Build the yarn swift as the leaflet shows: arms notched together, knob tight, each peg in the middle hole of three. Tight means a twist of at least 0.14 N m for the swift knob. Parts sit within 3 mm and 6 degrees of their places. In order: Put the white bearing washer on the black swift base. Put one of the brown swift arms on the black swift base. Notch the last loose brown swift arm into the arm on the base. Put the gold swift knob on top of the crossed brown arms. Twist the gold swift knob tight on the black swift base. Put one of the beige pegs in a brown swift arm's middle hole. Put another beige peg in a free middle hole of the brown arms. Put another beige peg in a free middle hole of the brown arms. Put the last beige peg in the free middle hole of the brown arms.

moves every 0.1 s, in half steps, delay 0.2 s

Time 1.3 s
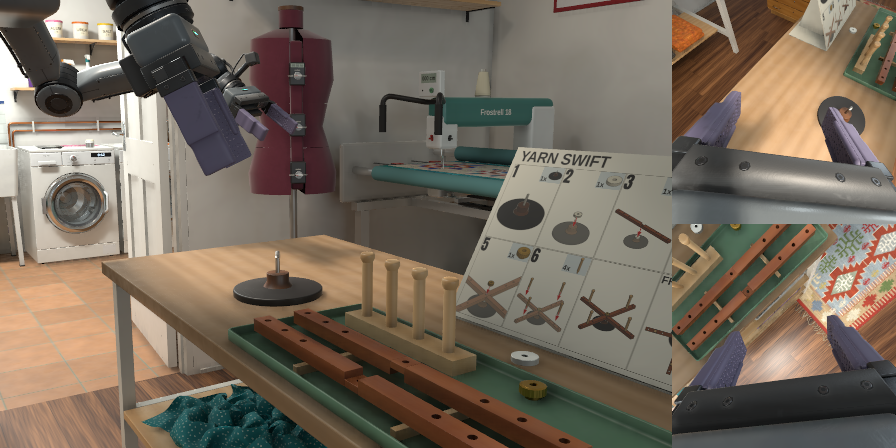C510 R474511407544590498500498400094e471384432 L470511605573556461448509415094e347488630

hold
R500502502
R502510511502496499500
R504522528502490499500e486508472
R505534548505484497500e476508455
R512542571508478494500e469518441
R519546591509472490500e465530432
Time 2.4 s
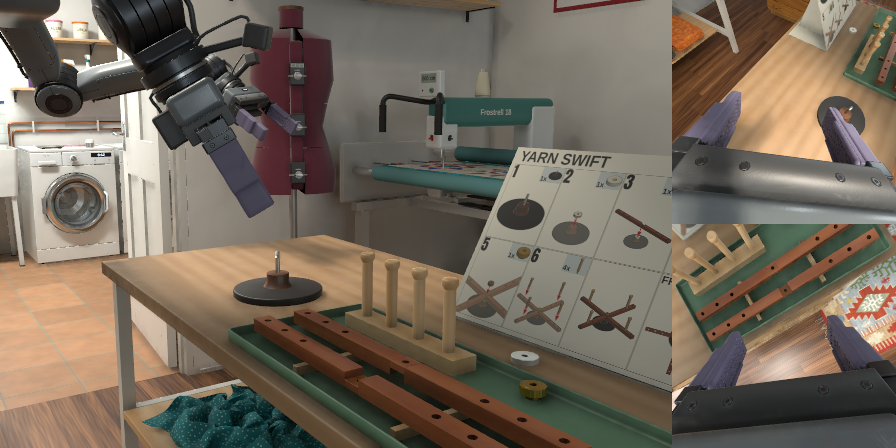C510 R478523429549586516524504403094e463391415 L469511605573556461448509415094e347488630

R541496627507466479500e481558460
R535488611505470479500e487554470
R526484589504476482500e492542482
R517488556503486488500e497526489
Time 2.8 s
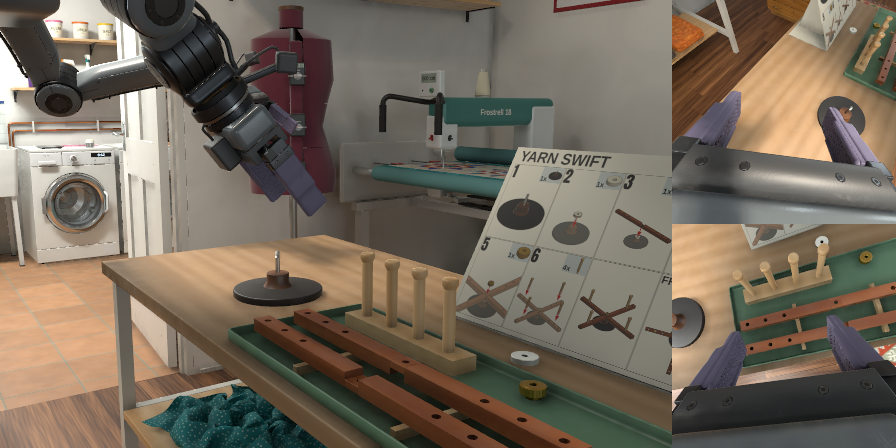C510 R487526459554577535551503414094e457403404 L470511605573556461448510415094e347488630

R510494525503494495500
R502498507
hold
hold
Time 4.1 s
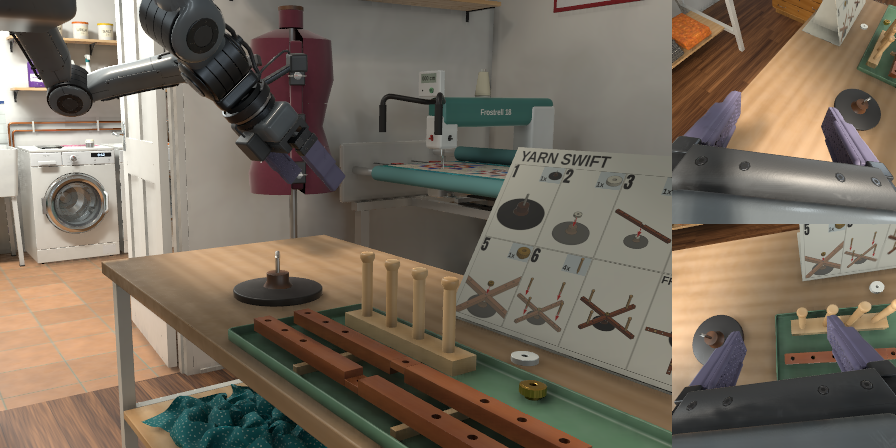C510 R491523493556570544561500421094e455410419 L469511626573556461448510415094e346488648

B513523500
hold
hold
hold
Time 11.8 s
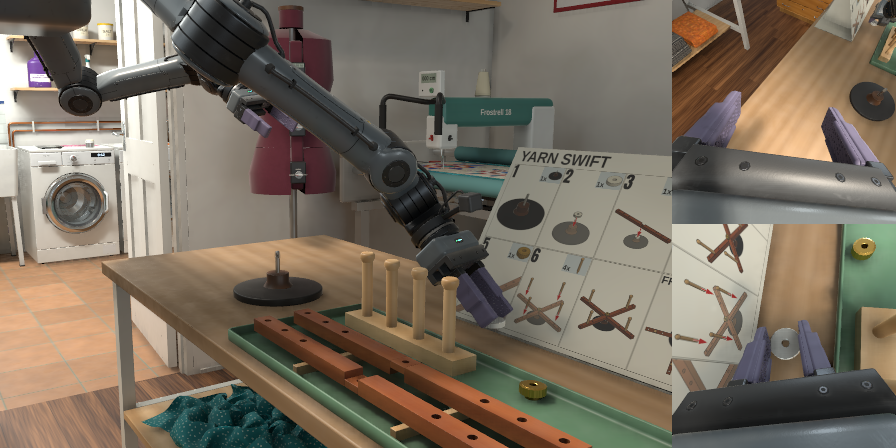C510 R554570476552571453433500426033e462477467 L468511641573556461448509415094e345488666

R481444518500480500500
R465428527500472500500
R449426539500468500500
R436434552500466502500
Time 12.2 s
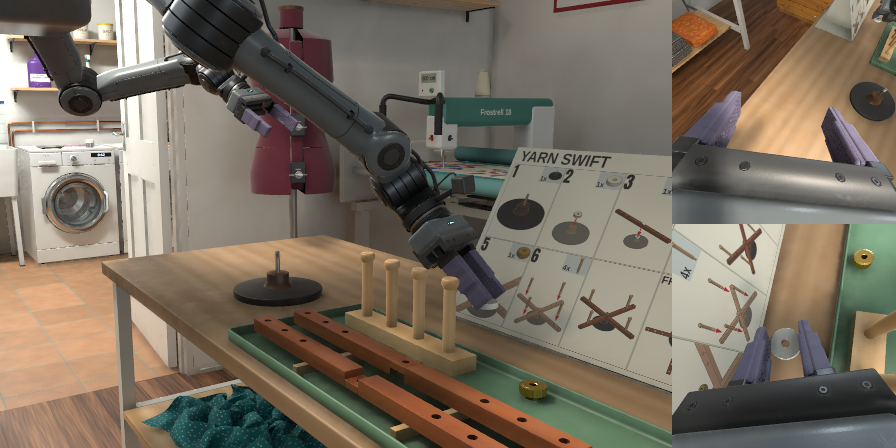C510 R551562478557571458441500419033e461473461 L468511641573556461448509415094e345488666

R426446558500466502500
R419458563500466500500
R417470564502466500500
R414480566501466502500
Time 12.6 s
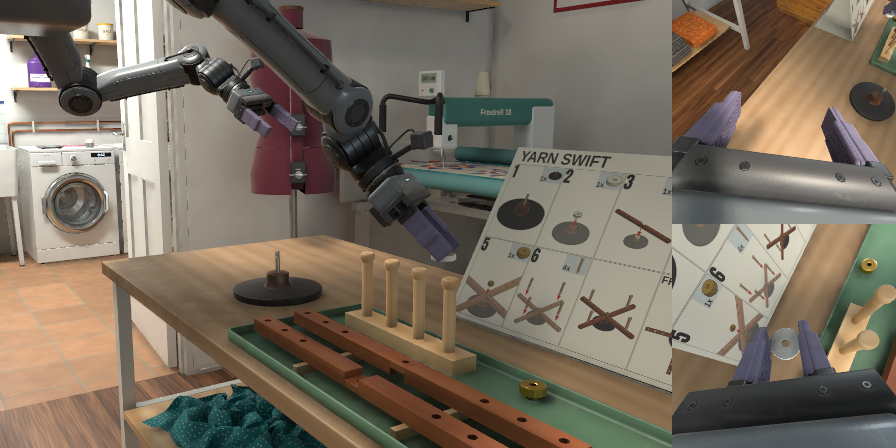C510 R537548490566571474463500407033e458459447 L468511641573556461448509415094e345488666

R412486567500464500500
R409494569500464500500
R409500569500466500500
R412504567500466500500
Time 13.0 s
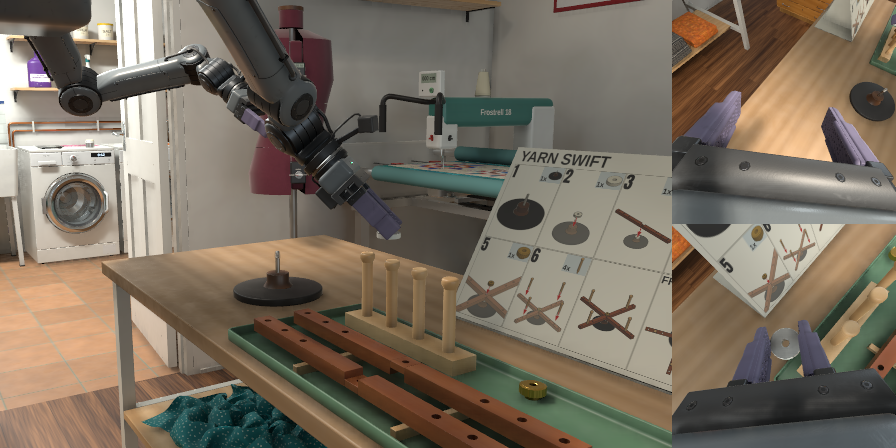C510 R518544505570571492488500401033e457450442 L468511641573556461448509415094e345488666

R412508567500466500500
R412514567500466498500
R412518565500466498500
R412520565500464498500
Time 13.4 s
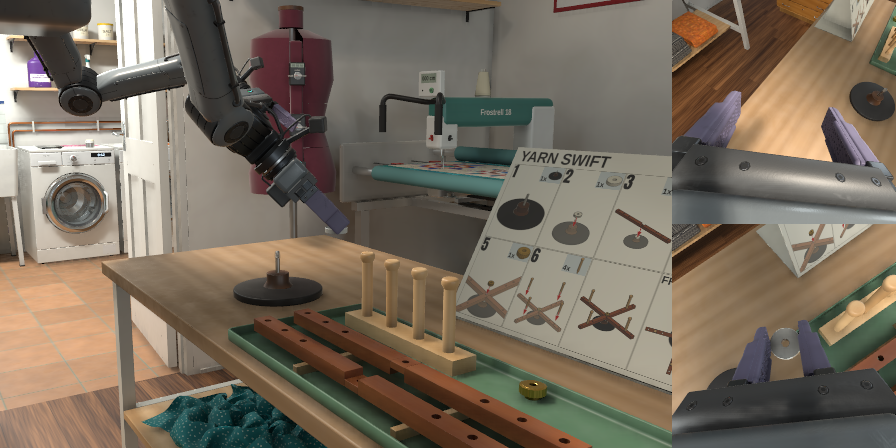C510 R498545520569572510514500401033e455454442 L468511641573556461448509415094e345488666

R412524565500464500500
R412528565500466500500
R420532561502468500500
R440532543502476500500
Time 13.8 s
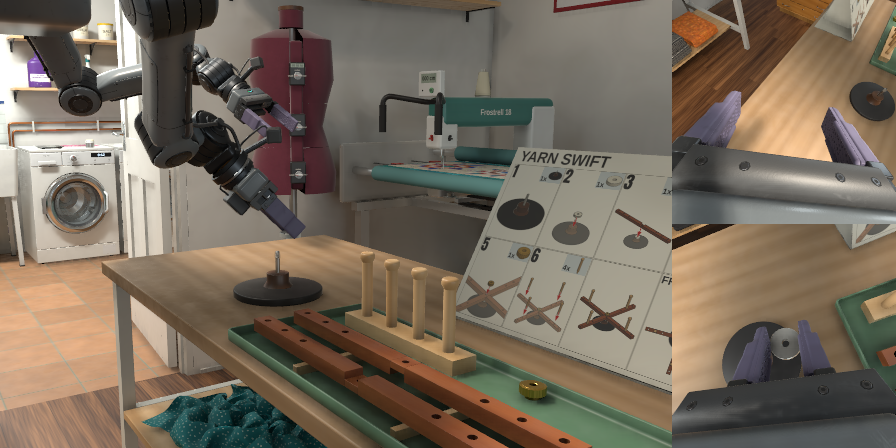C510 R479550534564571528540500408033e451466446 L468511641573556461448509415094e345488666

R463528526500484500500
R483516512500492500500
hold
hold
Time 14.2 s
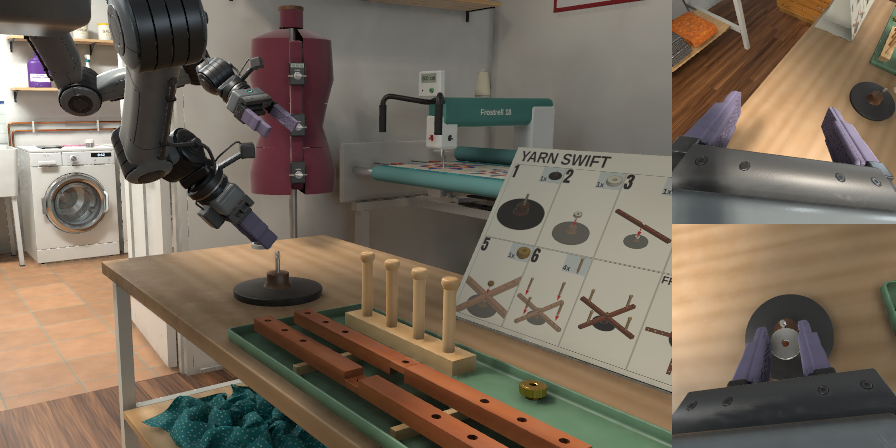C510 R467556543559571538554500416033e447475449 L468511641573556461448510415094e345488666

hold
hold
hold
R515502508
R527504517
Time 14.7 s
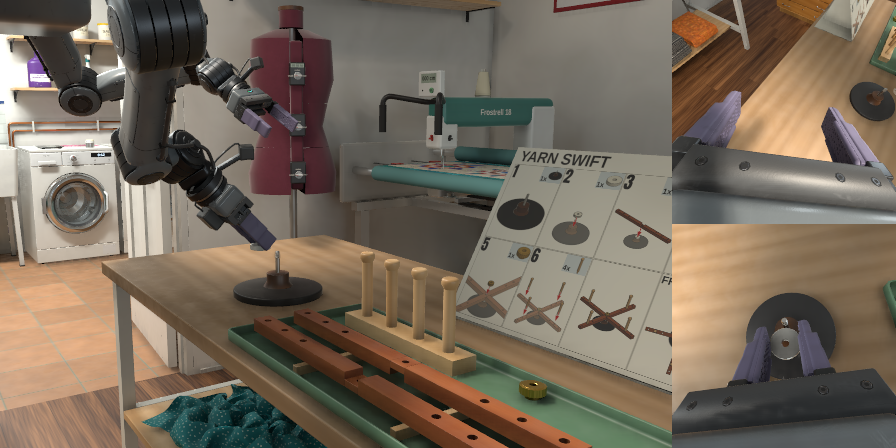C510 R467556543559571538554500416033e447475450 L468511641573556461448509415094e345488666

R534502522
R528502519
R518504511
R505506503
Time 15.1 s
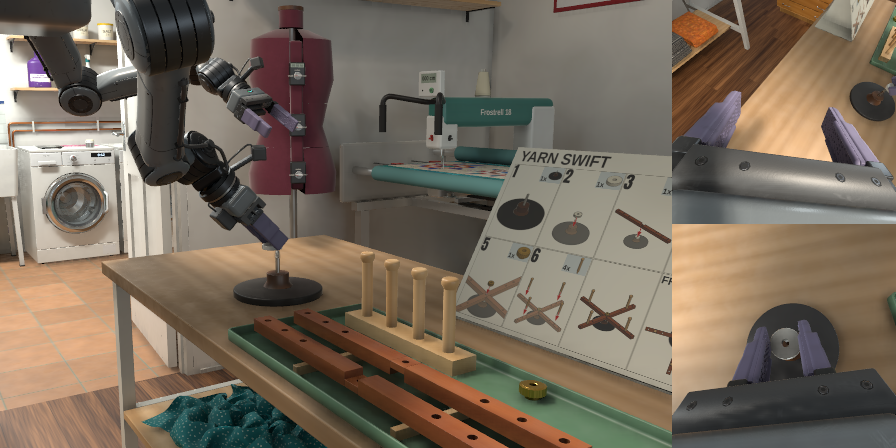C510 R473557546559571538554500416033e449475451 L468511641573556461448510415094e345488666

R500508500
R498508500
R500506500
hold
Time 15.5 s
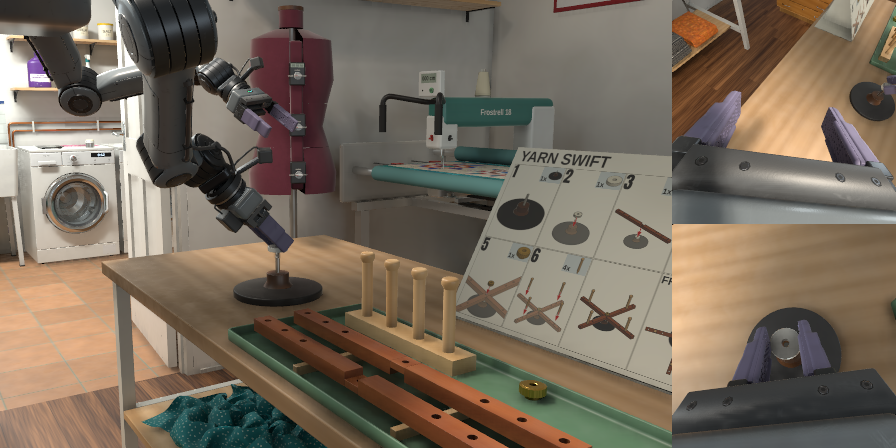C510 R474558547559571538554500416033e450475452 L468511641573556461448509415094e345488666

hold
R500498500
R500496500
R500496498
hold
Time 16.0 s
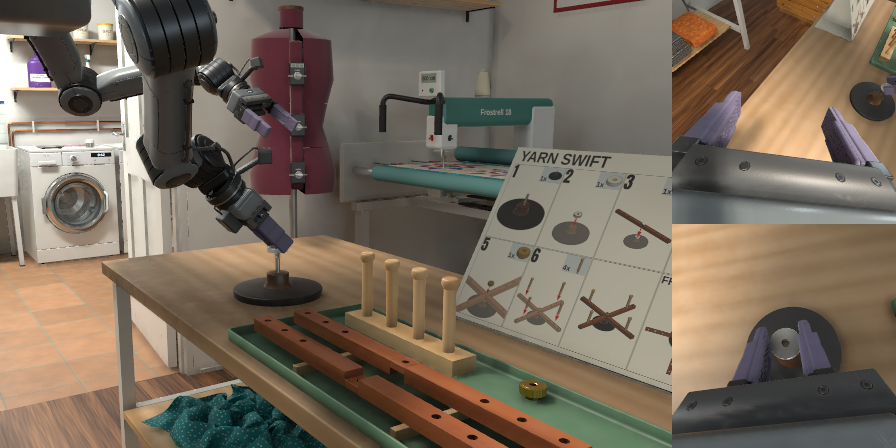C510 R474558547559571538554500416033e450476452 L468511641573556461448509415094e345488666

R498504500
R498510500
R500508500
hold
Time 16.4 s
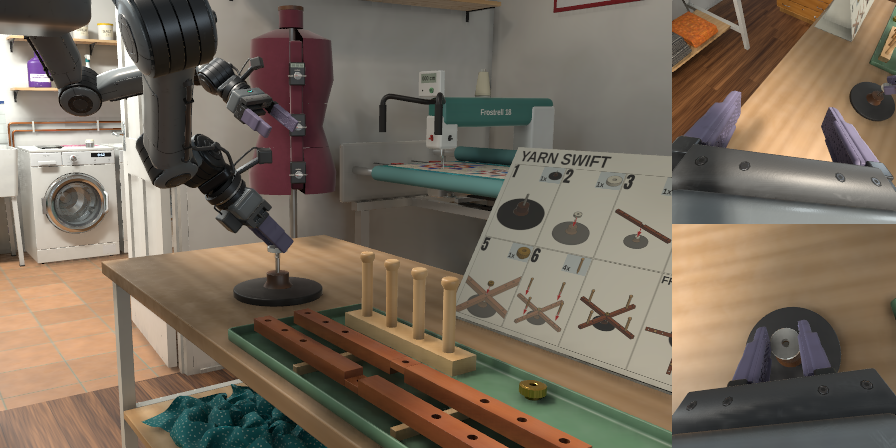C510 R474559547559571538554500416033e450475452 L468511641573556461448509415094e345488666

hold
hold
R500506500
R500512500
R500512500
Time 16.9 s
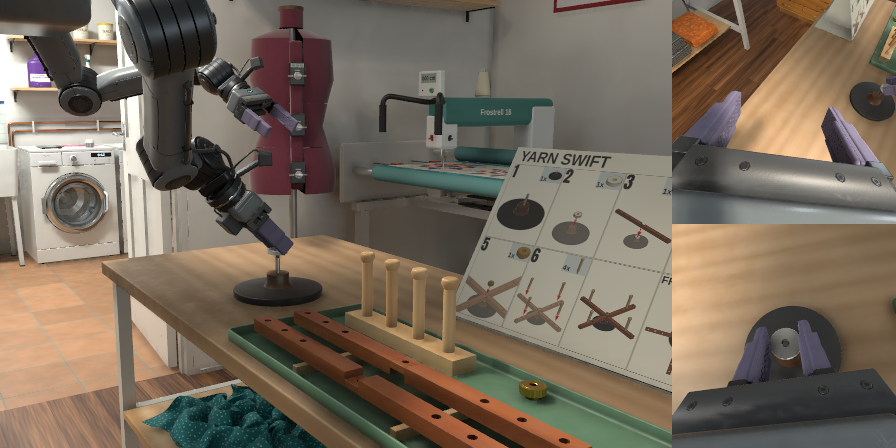C510 R474559547559571538554500416033e450476452 L468511641573556461448510415094e345488666

R500510500
hold
hold
hold
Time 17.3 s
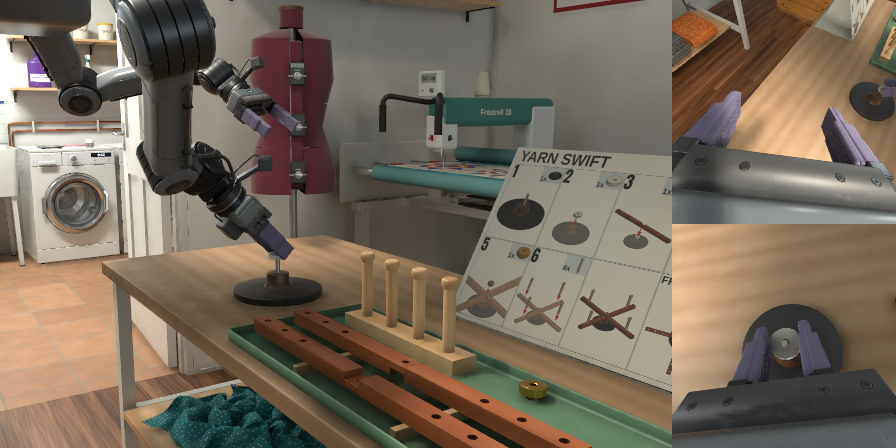C510 R474561547559571538554500416033e449477453 L468511641573556461448509415094e345488666

R500500500
R500496500
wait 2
R500504502
R500508502
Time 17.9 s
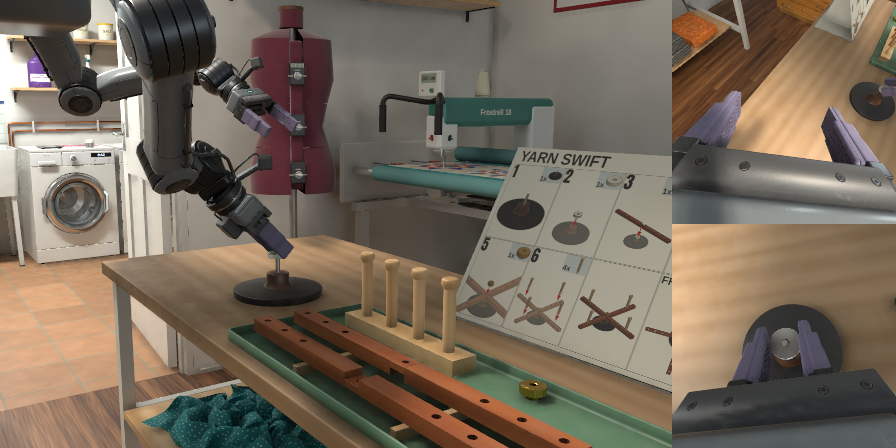C510 R474561547559571538554500416033e449477453 L468511641573556461448509415094e345488666

R500506500
R500506500
hold
hold
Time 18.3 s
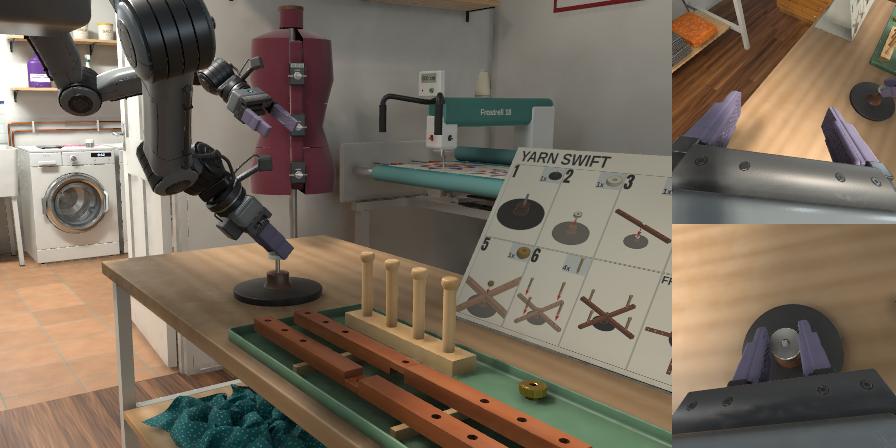C510 R474561547559571538554501416033e449477453 L468511641573556461448509415094e345488666

R500500500
R500496500
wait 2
R500504500
R500508500
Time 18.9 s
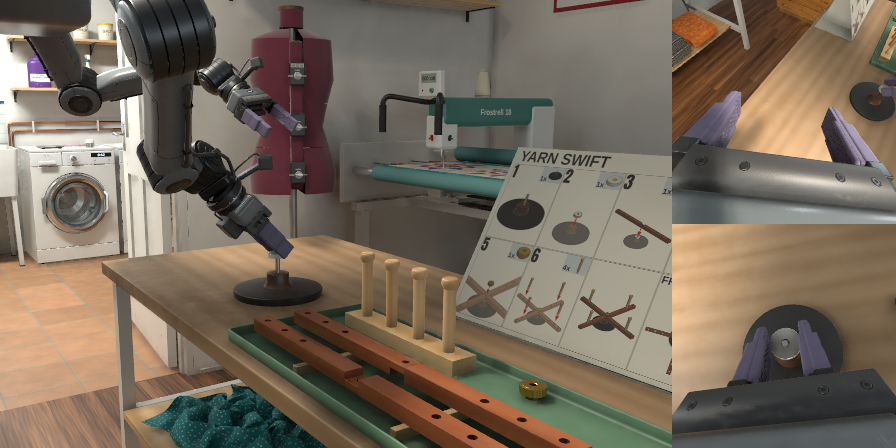C510 R474561547559571538554500416033e449477453 L468511641573556461448509415094e345488666

R500508500
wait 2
R500500500
R500496500
hold
